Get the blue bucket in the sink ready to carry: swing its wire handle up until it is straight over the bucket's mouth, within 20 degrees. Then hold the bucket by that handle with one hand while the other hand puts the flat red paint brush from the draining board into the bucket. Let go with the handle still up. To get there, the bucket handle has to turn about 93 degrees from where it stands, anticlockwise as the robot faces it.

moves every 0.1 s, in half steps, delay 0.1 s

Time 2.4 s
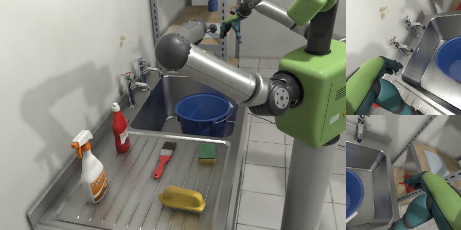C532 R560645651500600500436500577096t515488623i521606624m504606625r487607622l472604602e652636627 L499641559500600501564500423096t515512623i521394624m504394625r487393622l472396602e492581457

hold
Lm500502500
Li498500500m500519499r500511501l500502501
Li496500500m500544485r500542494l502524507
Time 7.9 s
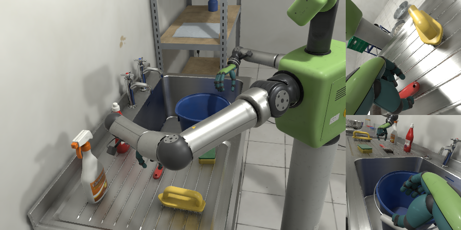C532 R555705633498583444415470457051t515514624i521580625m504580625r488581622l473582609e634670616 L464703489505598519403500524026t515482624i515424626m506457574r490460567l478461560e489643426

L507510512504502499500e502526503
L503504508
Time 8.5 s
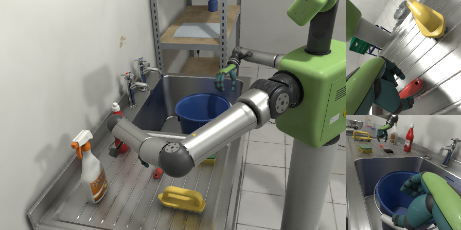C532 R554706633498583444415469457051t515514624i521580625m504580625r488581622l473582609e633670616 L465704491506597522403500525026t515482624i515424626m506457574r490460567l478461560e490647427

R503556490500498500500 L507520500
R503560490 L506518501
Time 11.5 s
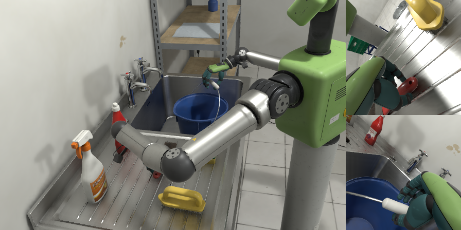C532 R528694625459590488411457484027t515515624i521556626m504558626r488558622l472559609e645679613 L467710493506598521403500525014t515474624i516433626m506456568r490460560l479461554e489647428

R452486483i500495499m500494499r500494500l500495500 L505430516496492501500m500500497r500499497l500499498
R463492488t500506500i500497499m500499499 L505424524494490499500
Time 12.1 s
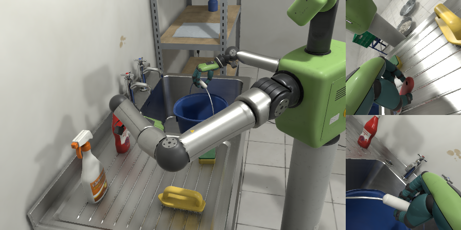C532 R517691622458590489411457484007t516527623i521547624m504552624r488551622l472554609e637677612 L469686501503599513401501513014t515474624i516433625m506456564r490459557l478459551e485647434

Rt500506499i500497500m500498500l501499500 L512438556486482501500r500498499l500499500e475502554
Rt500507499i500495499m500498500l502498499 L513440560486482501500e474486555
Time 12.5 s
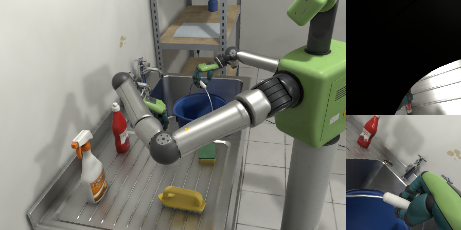C532 R517691622458590489411457484005t515528624i521547625m504549624r487548622l472553609e637678612 L472672513502600501400502499014t516474624i516433625m506455563r490457556l478458551e480646447

Rt500508499i499495498l501500500 L519448576486478501500e477482572
L519454571486480501500e481484572
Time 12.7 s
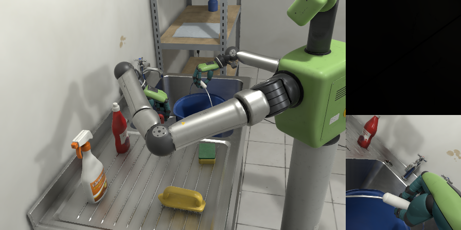C532 R517691622458590489411457484004t515527624i521546624m504547624r487548622l472552609e637677612 L474666521502600495400502491014t516473624i516434625m506455563r490457556l478458551e477644455

L514466555488484501500e488486554
L508478537493488500500e492490536
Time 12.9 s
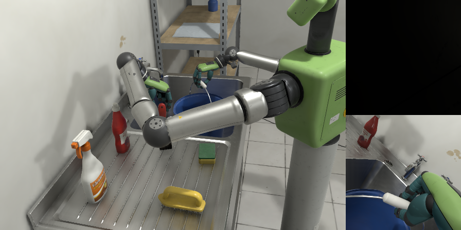C532 R517691622458590489411457484004t515527624i521546624m504546624r487548622l472553609e637677612 L477662528502599490401501484013t516473624i516434625m506455563r490457556l478458551e476642461

L502488516
hold
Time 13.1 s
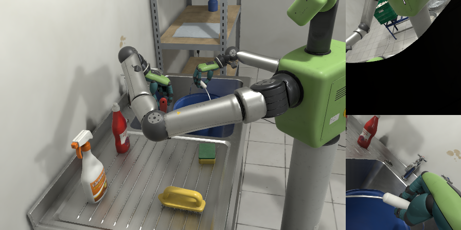C532 R517691622458590489411457484004t515527624i521546624m504546624r487548622l472553609e637677612 L477660531503599488402500480013t515473624i516434625m506455563r490457556l478458551e475642463

L500500500501500502500
hold
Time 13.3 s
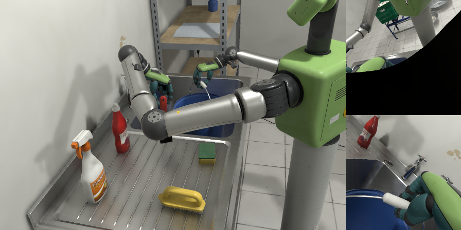C532 R517691622458590489411457484004t515527624i521546624m504546624r487548622l472553609e637678612 L477660531503599488402500480012t516472624i516435625m506455563r490457556l478458551e475642463

Rt501509498i500495498r501500500
L502500506502498499500
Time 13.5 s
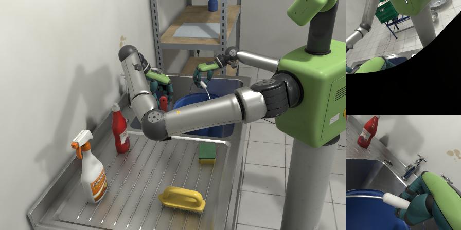C532 R517691622458590489411457484004t515527624i521546624m504546624r487548622l472553609e637678612 L477660531502599488402500480012t516472624i516435625m506455563r490457556l478458551e475642463

L506500528504494492500e497492512
L511502554508488487500e496492528
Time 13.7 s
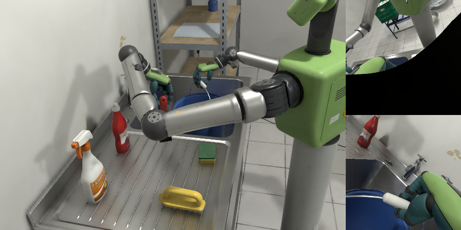C532 R517691622458590489411457484004t515528624i521546624m504546624r488548622l472553609e637678612 L477660533503599489402501479013t516473624i516434625m506455563r490457556l478458551e475641464

L515502579510482483500
L518504594512478479500
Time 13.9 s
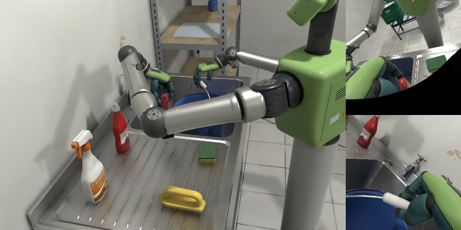C532 R517691622458590489411457484004t515528624i521547624m504546624r488548622l472553609e637678612 L479660540510599492404507474014t516473624i516434625m506455563r490457556l478458551e475642469

L520506603512476476500
L520504603514476475500
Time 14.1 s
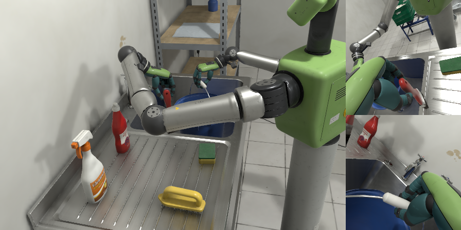C532 R517691622458590489411457484004t515528624i521547624m504546624r488548622l472553609e637678612 L481660551519598497407517466014t516474624i516433625m506455563r490457556l478458551e475644476

Rt501508498i499494497r499500500 L519504606515474476500
L520508603513474478500
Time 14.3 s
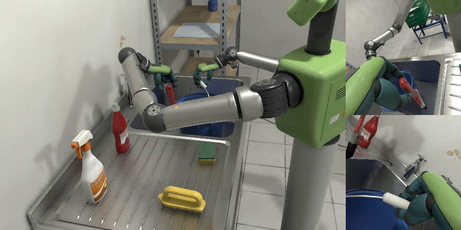C532 R517691622458590489411457484003t515528624i521546624m504546624r488548622l472553610e637678612 L484661563528596504413527459014t516474624i516433625m506455563r490457556l478458551e476647482

L521512602513476478500
L525520596512478479500
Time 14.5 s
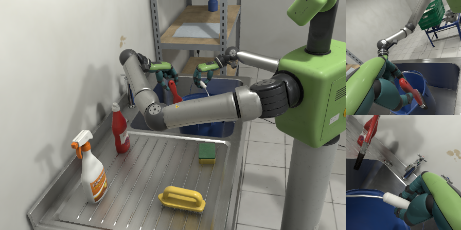C532 R517691622458590489411457484002t516528624i521545623m504546624r487549622l472553610e637678612 L486661574536593511420537452014t516474624i516433625m506455563r490457556l478458551e477650488

L530542583509480486500
L531562564504484492500
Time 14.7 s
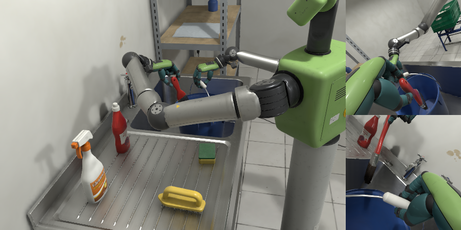C532 R517691622458590489411457484002t516528624i521545623m504546624r487549622l472553610e637678612 L489664585542589517427544448014t516474624i516433625m506455563r490457556l478458551e479654493

L534578545497492500500
L534588529494496505500e511528512
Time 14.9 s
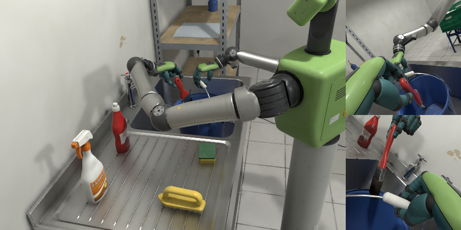C532 R517691622458590489411457484002t516528624i521545623m504546624r487549622l472553610e637678612 L493672591543588519431546444014t516474624i516433625m506455563r490457556l478458551e481658495

L534590522493498508500
L536588521492498509500
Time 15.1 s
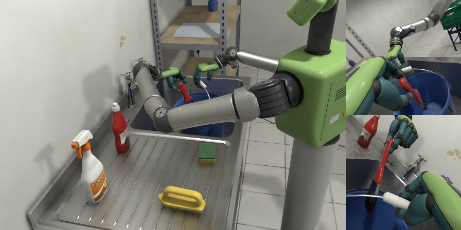C532 R517691622458590489411456484002t516528624i521545623m504546624r487549622l472553610e637678612 L496682594541590517430542442014t516474624i516433625m506455563r490457556l478458551e482661497

L542588523490498510500
L545582523490498510500
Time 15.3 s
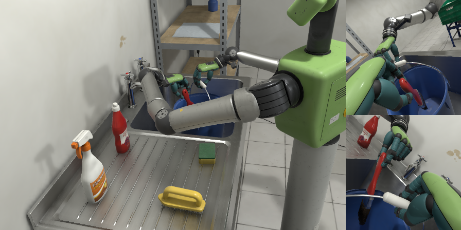C532 R517691622458590489411456484002t516528624i521545623m504546624r487549622l472553610e637678612 L500692597537592514429538440014t516474624i516433625m506455563r490457556l478458551e484664499

L546582525488498511500e519520528
L546582528487498510500t499488497e520516533
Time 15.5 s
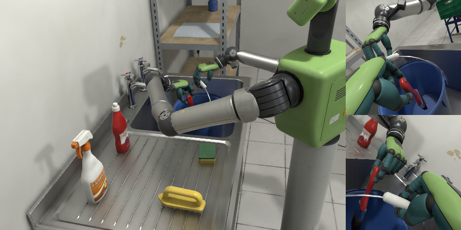C532 R517691622458590489411456484002t516528624i521545623m504546624r487549622l472553610e637678612 L505701599534593510428533438014t516474624i516433625m506455563r490457556l478458551e486666502

L547584529487498510500
Rr501499499 L546582528488498511500
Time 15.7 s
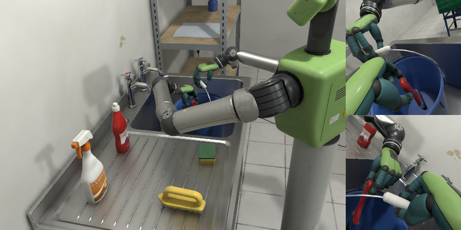C532 R517691622458590489411456484002t516528624i521545623m504546624r487549622l472553610e637678612 L510710602531595505428527436014t515474624i516433625m506455563r490457556l478458551e489669506

L548582527488498511500
L545578526488498511500
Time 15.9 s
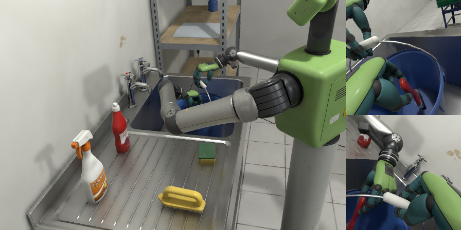C532 R517691622458590489411456484002t516528624i521545623m504546624r487549622l472553610e637678612 L515720605527596501427521435014t514474624i516433625m506455563r490457556l478458551e493671511

Ri499496499r500501500 L541570524490498510500t502488498
L536560521492498509500
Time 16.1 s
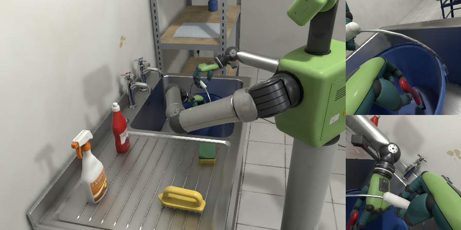C532 R517691622458590489411457484002t516528624i521545623m504546624r488549622l472553610e637678612 L520728608523597496427515433014t514474624i516433625m506455563r490457556l478458551e497674515

L526544515495498506500e520504527
Rr500499499 L524530505496500505500e511502514
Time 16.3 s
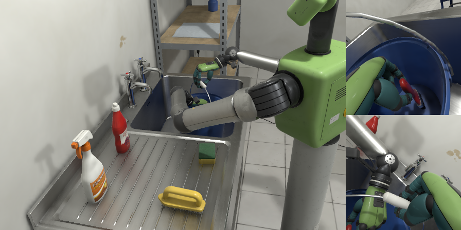C532 R517691622458590489411456484003t516528624i521547625m504546624r488549622l472553610e637678612 L524736610520598493427510432014t515474625i516433625m506455563r490457556l478458551e499674519

L525516486
L530516470498500501500
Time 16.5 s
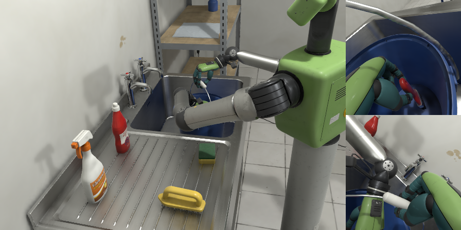C532 R517691622458590489411456484003t516528624i521547624m504546624r488549621l472553610e637678612 L526736610519598492427509433014t515474625i516433625m506455563r490457556l478458551e499675518

L529510468
L524506475
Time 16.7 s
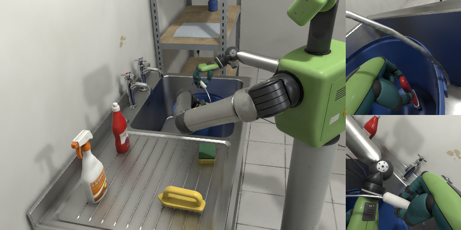C532 R517691622458590489411456484003t516528624i521547624m504546624r487549621l472553610e637678612 L529738607519598492427508432014t515473625i516434625m506455563r490457556l478458551e498676515

L514502485
hold
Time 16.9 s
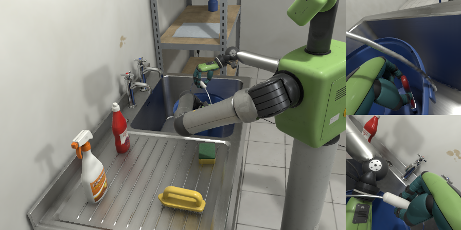C532 R517691622458590489411456484003t516528624i521547624m504546624r487549621l472553610e637678612 L532739604519598492427508432013t515473625i516434625m506455563r490457556l478458551e497677513

hold
Lt502490497i501510497
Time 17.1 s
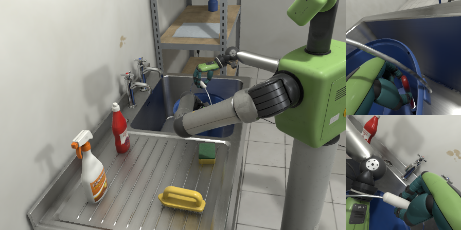C532 R517691622458590489411456484003t516528624i521547624m504546624r487549621l472553610e637678612 L532739604519598492427508432012t515473625i516434625m506455563r490457556l478458551e497677513

L502500499t500496499i500504499
Rt501508498i499493497r500501500 Lt500501500i500499500
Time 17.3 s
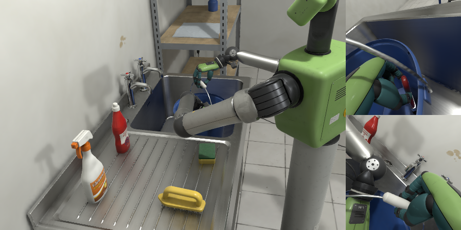C532 R517691622458590489411456484003t516528624i521547624m504546624r487549621l472553610e637678612 L532739604519598492427508432012t515472624i515435625m506455563r490457556l478458551e497677513

L500500497t499502500i500498500
L500498497t500502500i501498500
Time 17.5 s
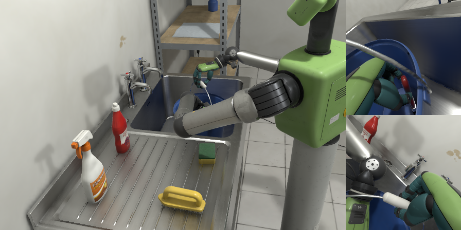C532 R517691622458590489411456484003t516528624i521546624m504546624r487549621l472553610e637678612 L532739604519598492427508432014t515474625i515433625m506455563r490457556l478458551e497677512

L499494498t500502500i500498500
L487482500503500498500t500503500i500497500
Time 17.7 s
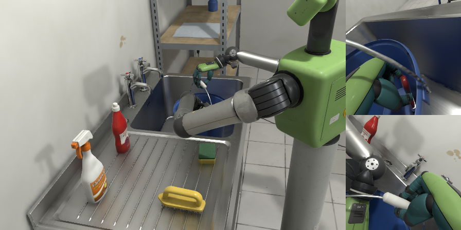C532 R517691622458590489411456484003t516528624i521546624m504546624r487550621l472553609e637678612 L532738604519598492427508432017t515475625i516431625m506455563r490457556l478458551e497677512

L471466502505500496500t500508500i500492500m500501505r500502504l501502503
L457452503506500495500i500494500m500500506r500501504l500501503
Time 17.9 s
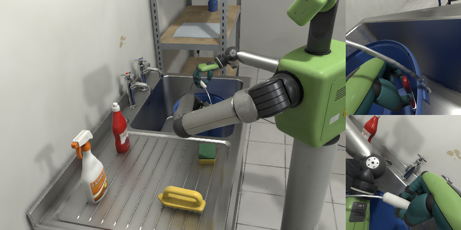C532 R517691622458590489411456484003t516528624i521546624m504546624r487550621l472553609e637678612 L530736604520598493427510433019t515477625i515429625m506455563r490457556l478458551e496676511

L450444503507502492500m500500506r500502507l500502505
L446440501508502491500t500501500m500500506l500501503
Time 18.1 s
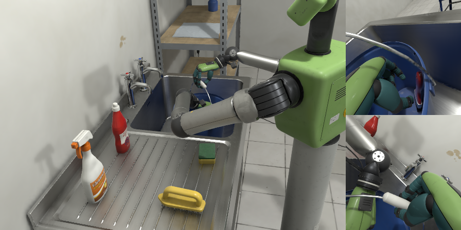C532 R517691622458590489411456484003t516528624i521546624m504546624r487550621l472553609e637678612 L525730604522598496427513433027t514482625i516424625m506456568r490459560l478459554e494674510

L444436499510502493500m500501505r500501505e478474487
L447432493511502492500r500500502l501500502e476472481
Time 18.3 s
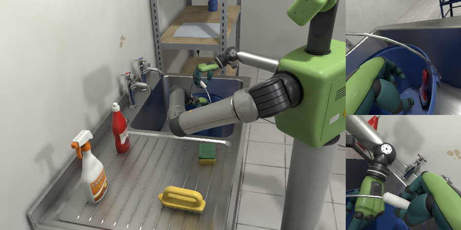C532 R517691622458590489411456484003t516528624i521546624m504546624r487550621l472553609e637678612 L519723604525597499427518434028t514483625i516424625m506456572r490460563l478460556e491671508

L449428486510502490500r500500502
L453420478510502490500
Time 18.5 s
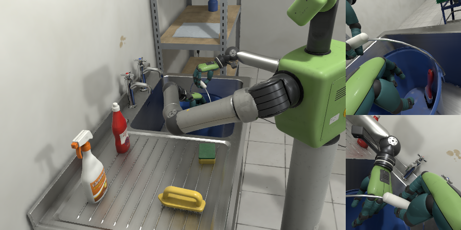C532 R517691622458590489411456484003t516528624i521546624m504546624r487550621l472553609e637678612 L513715603528596503427523436027t514483625i516424625m506457574r490460565l478461557e489669506

L458418471512502489500l500500502
L465416461512502489500
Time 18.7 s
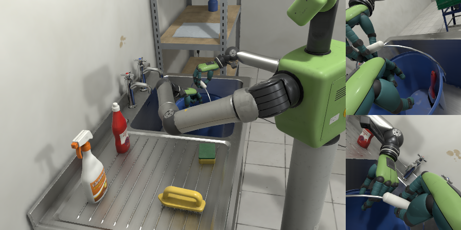C532 R517691622458590489411456484003t516528624i521546624m504546624r487550621l472553609e637678612 L507704600532594508428530438027t514483625i516424625m506457574r490460566l479460558e486667501

L479418453512502489500
L493422448513502490500e476482438
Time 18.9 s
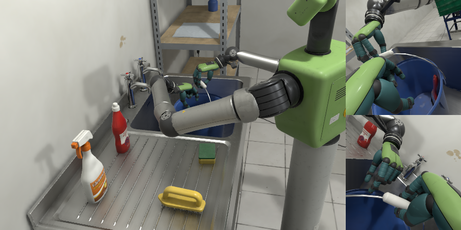C532 R517691622458590489411456484003t516528624i521546624m504546624r487550621l472553609e637678612 L505697596535593512428535439027t514483625i516424625m506457574r490460566l478461559e483665495

L502432446510502490500e479482438
L505446456507500492500
